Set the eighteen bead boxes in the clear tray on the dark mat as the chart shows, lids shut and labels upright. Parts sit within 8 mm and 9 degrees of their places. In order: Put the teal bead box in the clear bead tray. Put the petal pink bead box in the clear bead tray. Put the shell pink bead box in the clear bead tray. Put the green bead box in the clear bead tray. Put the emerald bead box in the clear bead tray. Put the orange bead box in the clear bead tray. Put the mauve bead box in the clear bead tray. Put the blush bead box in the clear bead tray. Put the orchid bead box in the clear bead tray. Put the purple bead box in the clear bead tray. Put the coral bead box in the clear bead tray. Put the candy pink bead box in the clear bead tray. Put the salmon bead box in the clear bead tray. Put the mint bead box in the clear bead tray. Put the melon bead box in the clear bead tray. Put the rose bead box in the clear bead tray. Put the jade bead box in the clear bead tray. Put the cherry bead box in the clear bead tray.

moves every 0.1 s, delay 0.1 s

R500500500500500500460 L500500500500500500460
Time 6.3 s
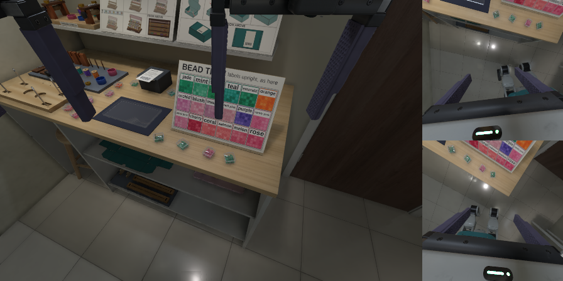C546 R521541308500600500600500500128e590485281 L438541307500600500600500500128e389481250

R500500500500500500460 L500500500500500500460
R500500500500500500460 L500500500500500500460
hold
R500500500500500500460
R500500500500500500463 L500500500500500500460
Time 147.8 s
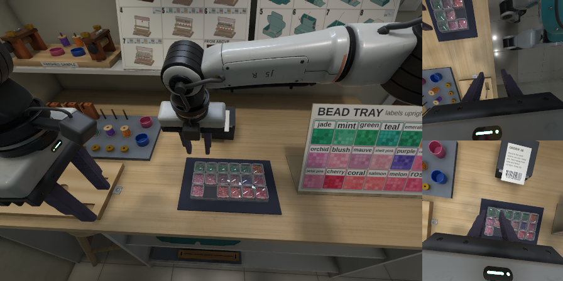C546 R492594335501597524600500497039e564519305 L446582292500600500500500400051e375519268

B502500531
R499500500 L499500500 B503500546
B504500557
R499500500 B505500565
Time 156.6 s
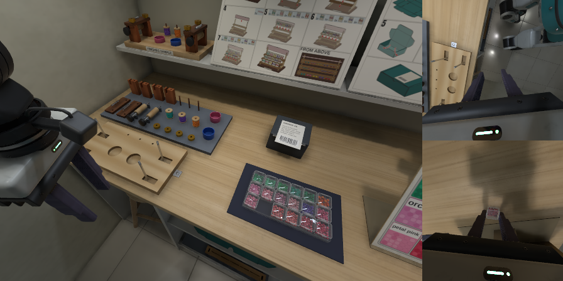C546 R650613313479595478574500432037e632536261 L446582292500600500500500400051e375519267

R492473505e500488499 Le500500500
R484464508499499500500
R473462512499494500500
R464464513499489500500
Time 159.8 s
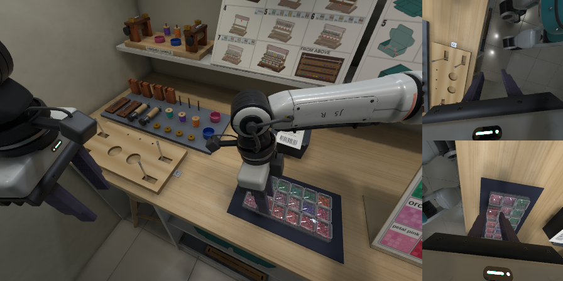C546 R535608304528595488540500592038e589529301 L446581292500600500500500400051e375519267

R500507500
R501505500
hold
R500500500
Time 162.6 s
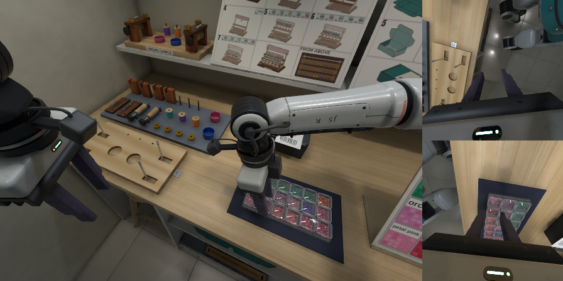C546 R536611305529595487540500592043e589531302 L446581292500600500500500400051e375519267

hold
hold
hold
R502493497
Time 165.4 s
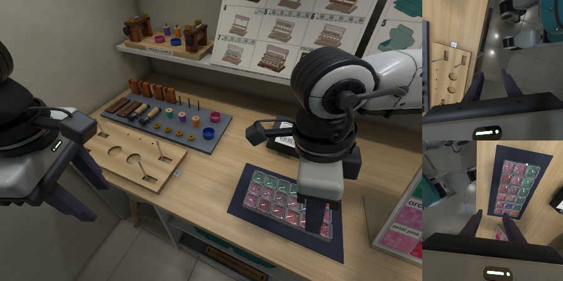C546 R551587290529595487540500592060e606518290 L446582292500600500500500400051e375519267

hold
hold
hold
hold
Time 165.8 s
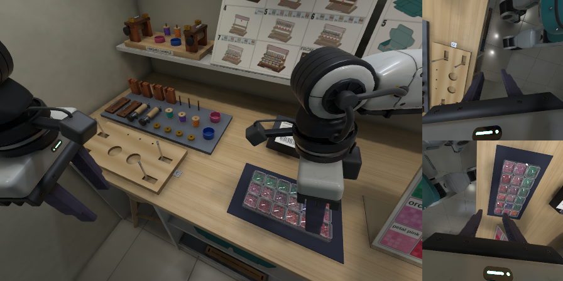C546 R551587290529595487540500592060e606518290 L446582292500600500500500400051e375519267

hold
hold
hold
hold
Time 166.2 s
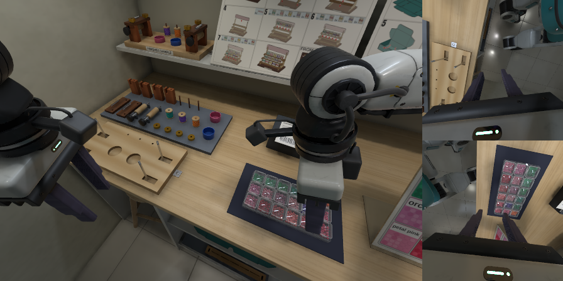C546 R551587290528595487540500592060e606518290 L446582292500600500500500400051e375519267

hold
hold
hold
hold
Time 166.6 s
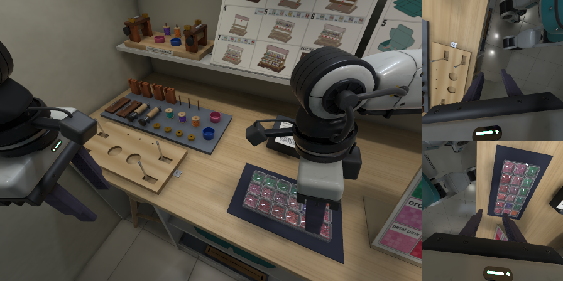C546 R551587290528595487540500592060e606518290 L446582292500600500500500400051e375519267

hold
hold
hold
hold
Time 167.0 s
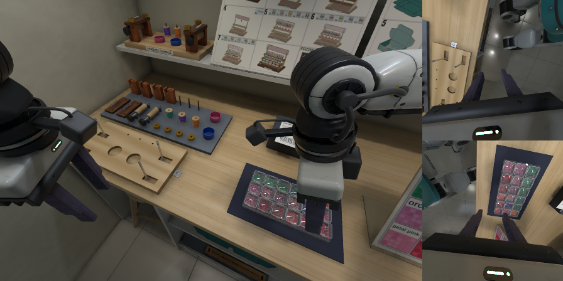C546 R551587290528595487540500592060e606518290 L446582292500600500500500400051e375519267

hold
hold
hold
hold
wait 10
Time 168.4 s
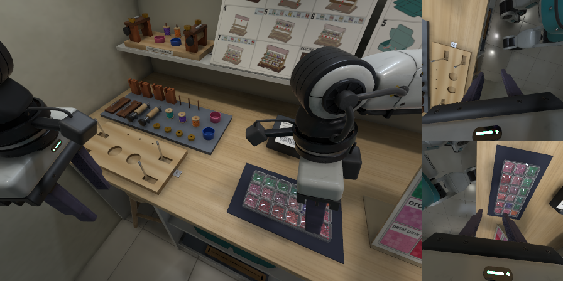C546 R551587290528595487540500592060e606518290 L446582292500600500500500400051e375519267

hold
hold
hold
hold
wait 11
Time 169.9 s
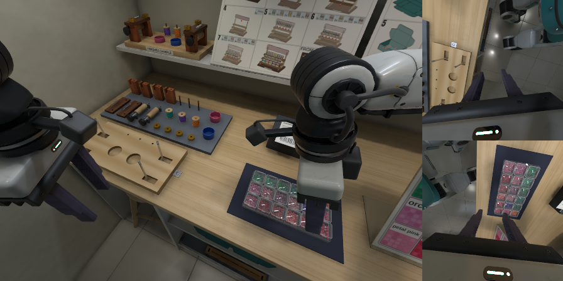C546 R551587290528595487540500592060e606518290 L446582292500600500500500400051e375519267

hold
hold
hold
hold
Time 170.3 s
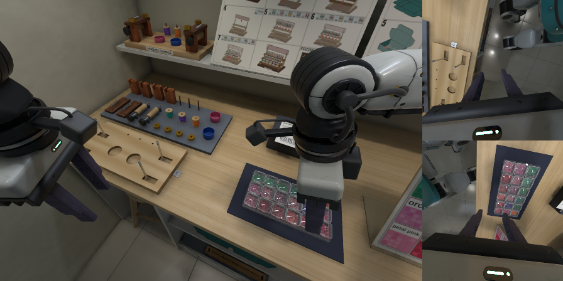C546 R551587290528595487540500592060e606518290 L446582292500600500500500400051e375519267

hold
hold
hold
hold
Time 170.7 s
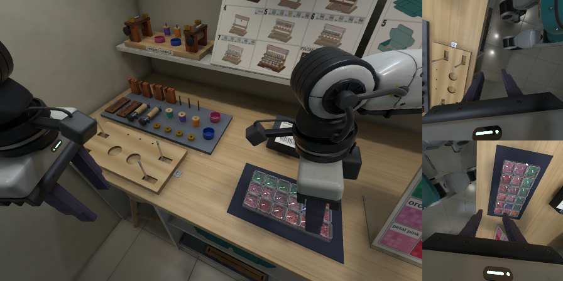C546 R551587290528595487540500592060e606518290 L446582292500600500500500400051e375519267

done
